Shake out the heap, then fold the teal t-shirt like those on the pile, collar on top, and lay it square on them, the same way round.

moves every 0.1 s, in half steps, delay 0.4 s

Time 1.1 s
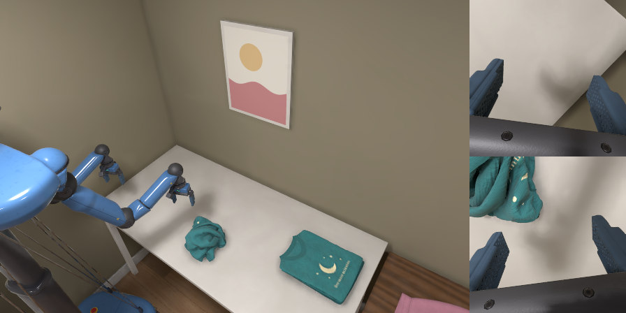C540 R403818538500600500403500526094e345785488 L296818586500600500403500526094e245779528

hold
B500498498
B499492494
B499484489
B498477483
B498470478
B497463473
R505502497 B496458469
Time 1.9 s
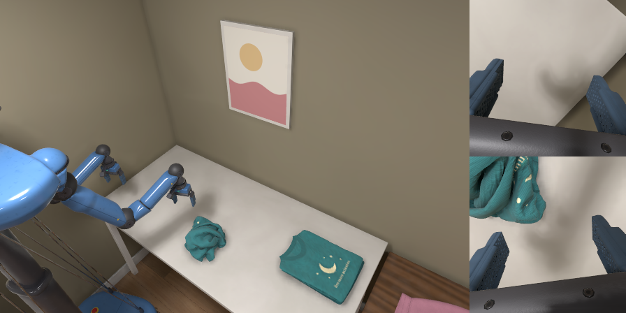C540 R405818535501600500404501527094e347785487 L299818586500600500404500527094e246779528

B495455466
B495452464
B495449462
B494448461
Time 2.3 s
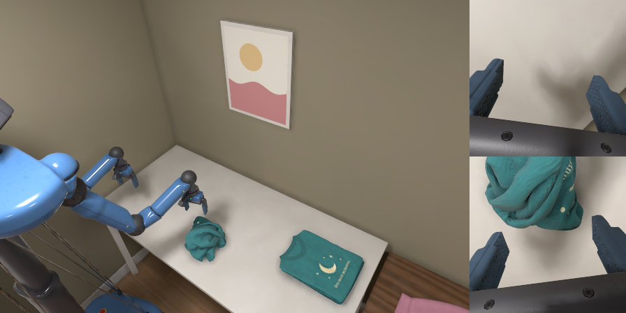C540 R425818519500600500406500534094e361785477 L322818577500600500406500534094e263779524

B494449461
L500498498 B495450462
B496452464
B496456467
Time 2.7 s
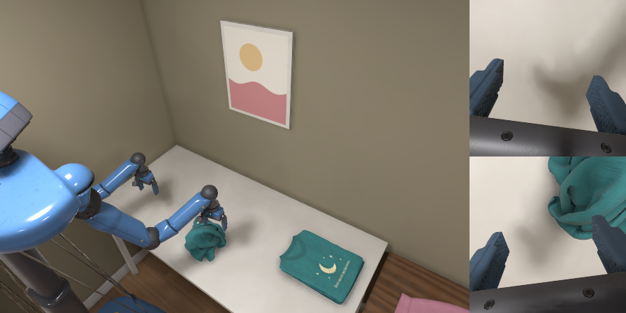C540 R451818492500600500410500544094e382785457 L355818561500600500410500544094e290778515

B496461470
B497467475
B498473480
B498480485
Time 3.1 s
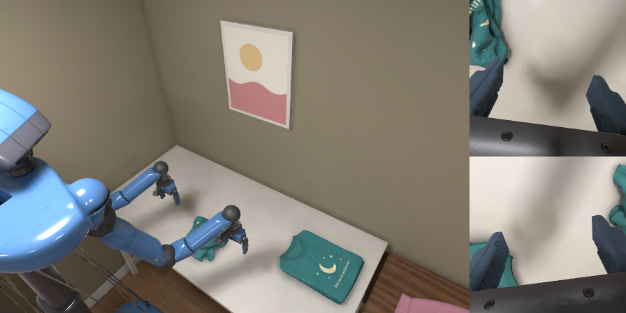C540 R474818461500600500416500554094e402785434 L387818540500600500416500554094e317778502

B499487490
hold
hold
hold
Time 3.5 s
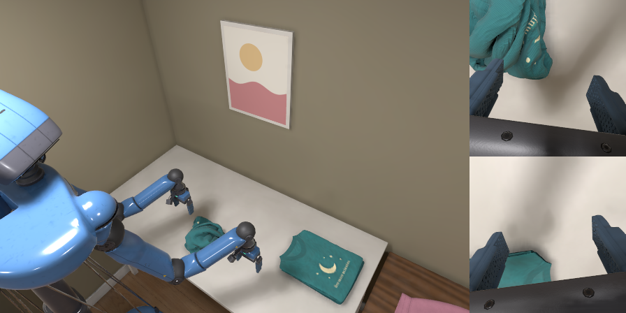C540 R486818442500600500420500560094e414785418 L405818527500600500420499560094e335778492

hold
hold
hold
R507492497501500496500 B500500500
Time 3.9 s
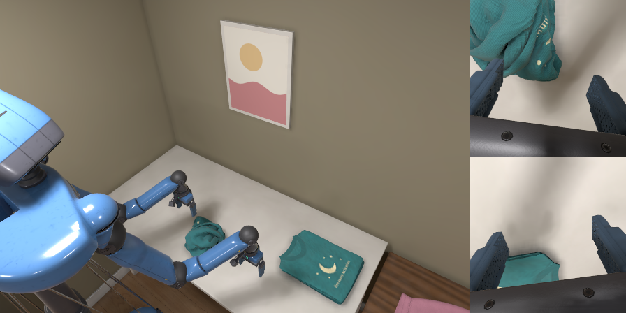C540 R489818437500600500421500561094e416785414 L408818524500600500421500561094e339778490

R508480499501500492500
R510462502502500488500
R514450502503500482500
R520442501504500478500
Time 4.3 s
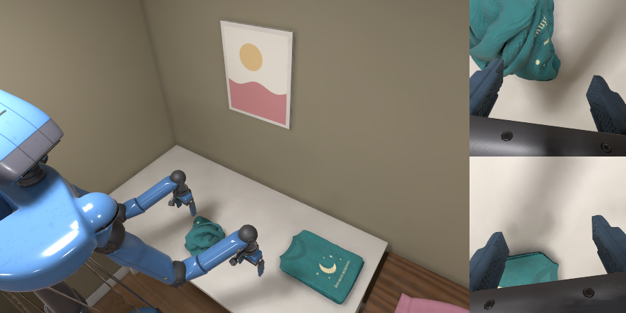C540 R489818437501600500421500561094e416785414 L408818524500600500421500561094e338779490

R522442500504500478500
R522442500502500478500
R518448499501500480500
R514460500502500486500
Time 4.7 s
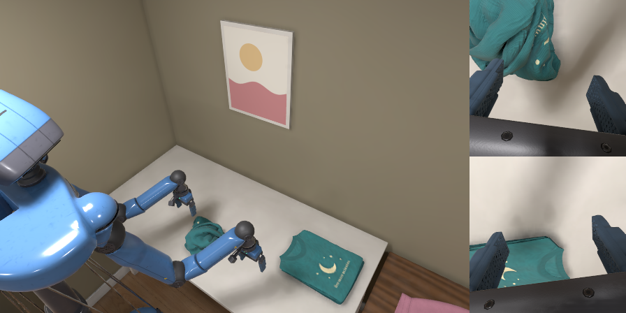C540 R491809438512599502421508561094e416785414 L408818524500600500421500561094e338779490

R510472502502500490500
R504486501
hold
hold
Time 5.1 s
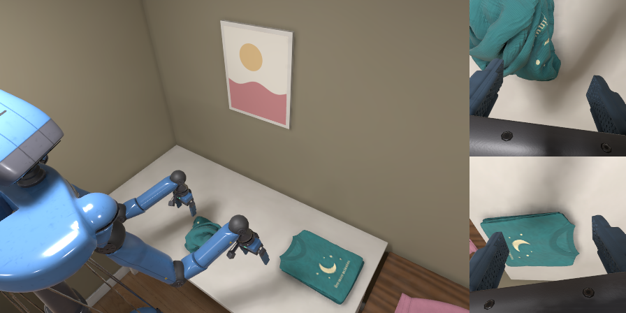C540 R496797438527596504423519561094e416784414 L408818524500600500421500561094e338779490

R493508505500494502481 L491498503500502498500
R484518514500488502500 L483494507503506494500
R472530524497482504500 L468492511506510491500
R463538530495476505500 L457490515506512487500
